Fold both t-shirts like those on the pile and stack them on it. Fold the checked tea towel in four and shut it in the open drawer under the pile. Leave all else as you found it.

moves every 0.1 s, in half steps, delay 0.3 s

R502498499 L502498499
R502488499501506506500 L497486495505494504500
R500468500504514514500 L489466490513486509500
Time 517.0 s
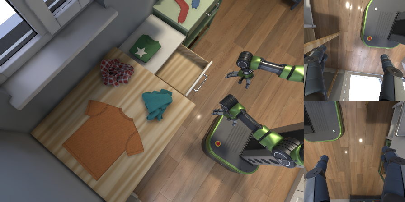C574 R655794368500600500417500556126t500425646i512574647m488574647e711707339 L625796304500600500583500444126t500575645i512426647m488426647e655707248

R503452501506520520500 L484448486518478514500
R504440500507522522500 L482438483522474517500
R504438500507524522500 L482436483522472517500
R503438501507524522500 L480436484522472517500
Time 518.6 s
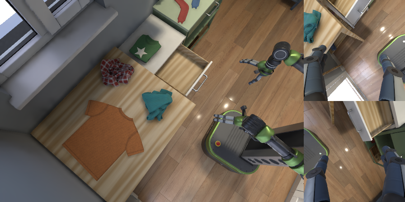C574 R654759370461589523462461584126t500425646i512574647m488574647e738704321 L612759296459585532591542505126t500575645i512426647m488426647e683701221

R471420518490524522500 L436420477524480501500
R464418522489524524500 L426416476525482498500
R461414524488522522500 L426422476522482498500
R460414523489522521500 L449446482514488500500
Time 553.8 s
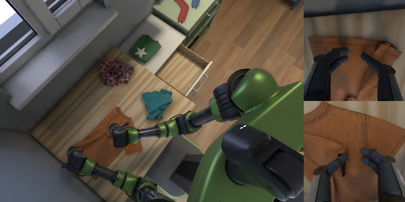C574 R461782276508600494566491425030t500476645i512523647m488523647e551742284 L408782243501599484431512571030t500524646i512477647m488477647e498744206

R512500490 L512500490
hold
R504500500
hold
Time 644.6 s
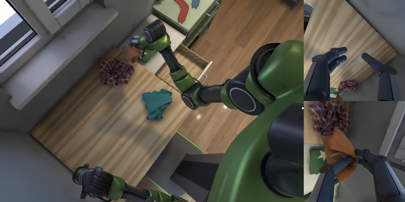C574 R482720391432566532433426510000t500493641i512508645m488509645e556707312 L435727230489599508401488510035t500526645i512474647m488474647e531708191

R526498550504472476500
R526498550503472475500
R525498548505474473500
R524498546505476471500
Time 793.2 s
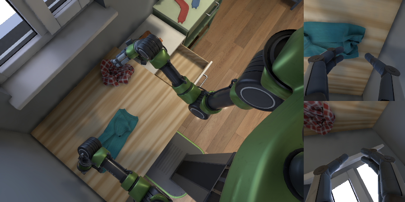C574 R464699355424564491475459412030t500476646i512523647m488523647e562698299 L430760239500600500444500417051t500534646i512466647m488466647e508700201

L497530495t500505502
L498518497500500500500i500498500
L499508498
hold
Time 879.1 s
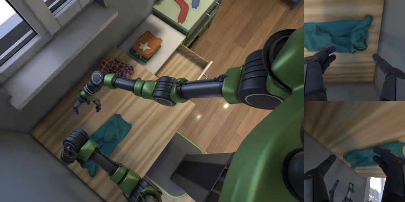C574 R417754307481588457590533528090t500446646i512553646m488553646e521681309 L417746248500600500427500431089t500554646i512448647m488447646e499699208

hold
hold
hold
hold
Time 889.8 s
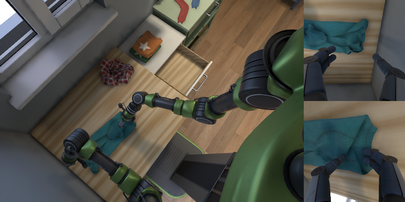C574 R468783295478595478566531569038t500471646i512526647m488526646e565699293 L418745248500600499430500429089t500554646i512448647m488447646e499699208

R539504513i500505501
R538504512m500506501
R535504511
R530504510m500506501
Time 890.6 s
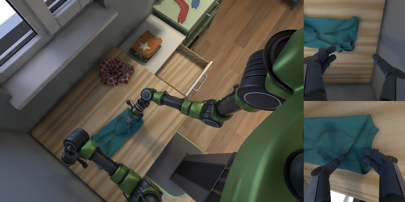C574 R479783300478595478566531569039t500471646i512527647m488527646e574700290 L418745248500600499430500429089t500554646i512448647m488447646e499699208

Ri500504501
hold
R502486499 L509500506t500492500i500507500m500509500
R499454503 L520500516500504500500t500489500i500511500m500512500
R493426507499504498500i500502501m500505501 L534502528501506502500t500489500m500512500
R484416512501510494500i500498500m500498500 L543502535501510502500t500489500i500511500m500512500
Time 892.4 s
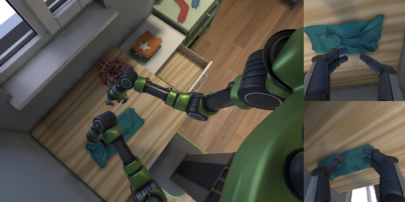C574 R456754320493599492592509537040t500471646i512528646m488528647e558698297 L443748270500600500418500443029t500522643i512476645m488477645e503700207

R451488524507516493500 L531502528i500498500
R472492513505510497500 L518500514500504500500t500501500
hold
hold
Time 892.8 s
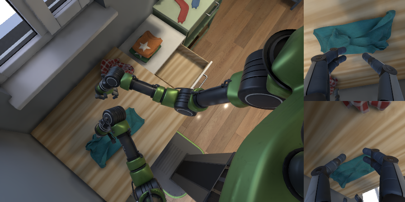C574 R444751326499600498597501523040t500471646i512528646m488528647e544694301 L451749278500600500414500449039t500528646i512472647m488473647e504700208

hold
L502500499
R502500499 L502500499
hold
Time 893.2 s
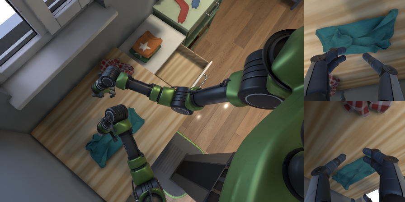C574 R442750328500600499598500520040t500471646i512528646m488528647e540693302 L452749279500600500414500450039t500529646i512472647m488472647e503700209

R503502501
R503502501
hold
hold
hold
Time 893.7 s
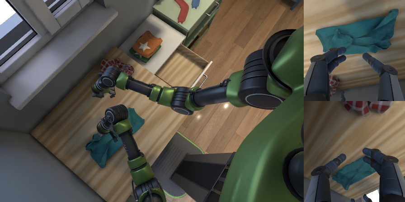C574 R442751328500600500598500520040t500471646i512528646m488528647e540693302 L452749279500600500414500450039t500529646i512472647m488472647e503700209

B500500504
B500500515
B500500530
B500500545
B500500557
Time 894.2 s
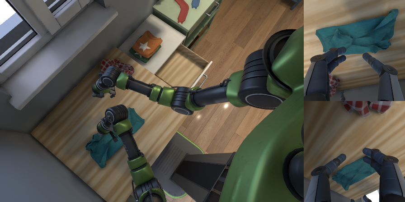C574 R442751327500600499598500521040t500471646i512528646m488528647e540693302 L452749279500600500414500449039t500529646i512472647m488472647e504700209

B500500566
B500500571
B500500572
B500500568
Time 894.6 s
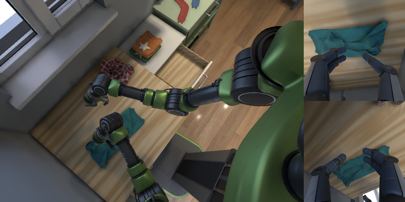C574 R431751313500600499595500532040t500471646i512528646m488528647e532693299 L448749266500600500421500439039t500529646i512472647m488472647e507700203

B500500561
B500500550
B500500536
B500500521
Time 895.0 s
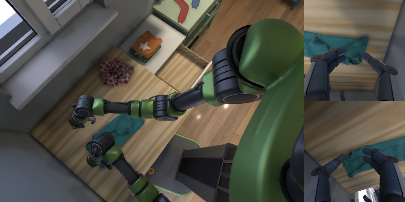C574 R417751285500600500586500551040t500471646i512528646m488528647e519693293 L443749242500600500435500424039t500529646i512472647m488472647e515700193

hold
hold
hold
hold
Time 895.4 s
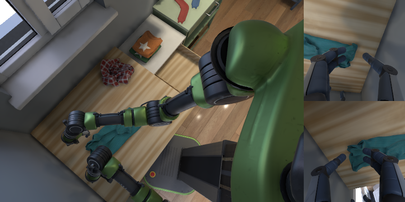C574 R412751268500600500579500561040t500471646i512528646m488528647e512693288 L443749229500600500444500417039t500529646i512472647m488472647e520700189

hold
hold
R502508499e497508499 L502508499e498510501
R502524499e497524499 L502524499e498526501
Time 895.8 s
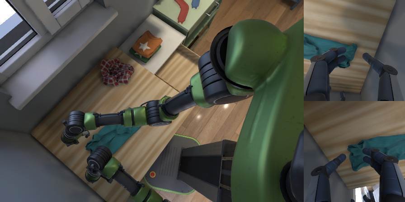C574 R412751269500600500579500561040t500471646i512528646m488528647e512693288 L443749229500600500444500417039t500529646i512472647m488472647e520700189

R503542501e497540499 L503542501e498542501
R503552501e497548499 L503552501e498550501
R503550501e497550499 L503552501e498552501
R502538499e497544499 L502540499e498546501
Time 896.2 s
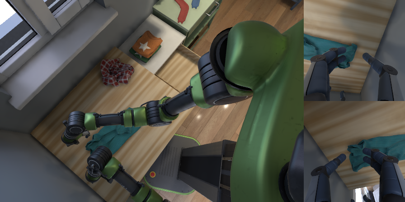C574 R412753269500600500579500561040t500471646i512528646m488528647e512694288 L443750229500600500444500417039t500529646i512472647m488472647e520701189

R502520499
hold
hold
hold
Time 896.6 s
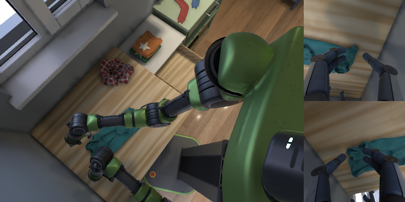C574 R412762269500600500579500561040t500471646i512528646m488528647e512703288 L443759229500600500444500417039t500529646i512472647m488472647e520710189

hold
R500500500500492500500t500505500i500496500m500495500 L501500502500506500500t500495500i500505500m500505500
R502500499501482502500 L499500503500514500500
R501500497501476502500t500505500i500496500m500495500 L499502503500520500500t500495500m500505500
R501498497501472502500t500505500i500496500m500495500 L500502500500524500500t500499500i500501500m500501500
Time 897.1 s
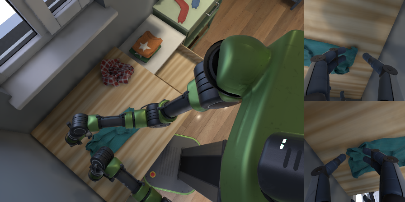C574 R412763269500600500579500561040t500471646i512528646m488528647e512704288 L443760229500600500444500417039t500529646i512472647m488472647e520711188

R501498497501470502500t500504500i500496500m500495500 L500500500500526500500t500493498i500505499m500505499
R501500497501466502500i500496500 L500500500500526500500t500498500i500502500m500502500
R503500498501464502500t500503499i500498500 L499500503501528502500t500495498i500504499m500504499
R501500497500464500500t500508497i500494498m500494498 L499502503501530502500t500501500i500499500m500499500
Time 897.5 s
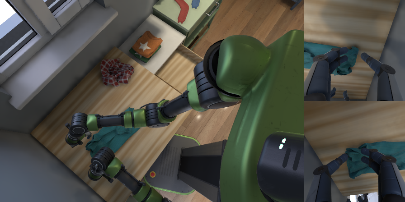C574 R412763268500600500571500570030t500476646i512524646m488523647e511704288 L443760230500600500436500423030t500524646i512477646m488477646e520711188

R501500497500462500500t500502500i500499500m500499500 L499502503500532500500t500501501i500500501m500500501
R501500497501460502500t500505499i500497499m500496499 L499502503500532500500m500499501
R502500496501460502500t500496502i500501501m500502501 L498500504500532500500
R502500496501458502500 L499500503501534502500
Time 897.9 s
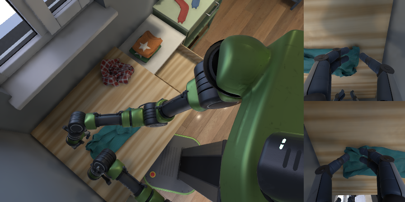C574 R412763268499600501555500584021t500481645i512520646m488519646e509703289 L442761230500600500424500435023t500520644i512480646m488480646e523711186

R500498496501458502500t500496501 L499500503500534500500
R501500497501458502500 L499502503500536500500
R502500496501458502500 L498502504500536500500
R502500496501456502500 L499502503501536502500
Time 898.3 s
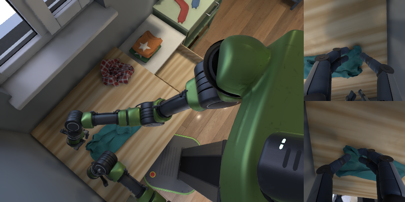C574 R412763267498600501533500594019t500482645i512519646m488518646e505701289 L442761231500600500413500451026t500522646i512479647m488479647e524711185

R502500496501456502500 L499502503501534502500
R501500497501456502500 L499502503501534502500
R501500497501458502500 L498502501500534500500
R501500497501458502500 L499500503500534500500
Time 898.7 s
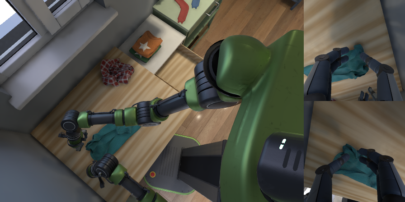C574 R412763267496600501507499600022t500480645i512519646m488519646e501699289 L441762231500600500404500472026t500522646i512479647m488479647e526711183

R501498497501458502500 L499500503500534500500
R502500496500458500500 L499500503500534500500
R502500496501460502500 L499502503500532500500
R502500496501462502500 L499502503500532500500
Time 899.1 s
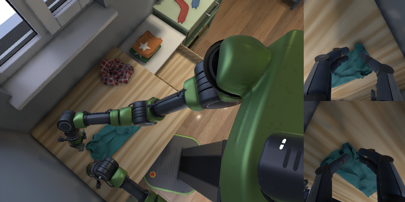C574 R412764266495600500484499599022t500480645i512519646m488519646e497696289 L441762231500600500401500490026t500522646i512479647m488479647e528711182

R501498497501464502500 L499502503501530502500
R501498497503466501500 L499500503501528502500
R502500499503468501500 L499500503500526500500
R502500499501470502500 L499500503500524500500
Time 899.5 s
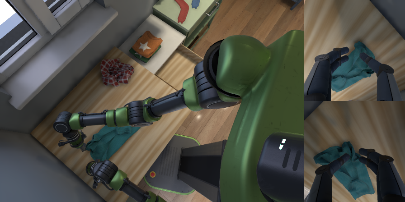C574 R412764266494600500460498592022t500480645i512519646m488519646e493693288 L440762232501600500401501510026t500522646i512479647m488479647e529711181

R502500499500472500500 L499500503500524500500
R502498499500474500500 L501500502500520500500
R502498499 L501500502500514500500
R503500498500492500500
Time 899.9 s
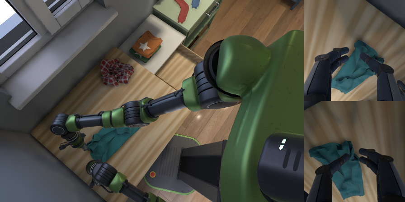C574 R411764265493600499440496580022t500480645i512519646m488519646e489690287 L440763232500600500404500529026t500522646i512479647m488479647e530711181

R502498499
hold
hold
hold
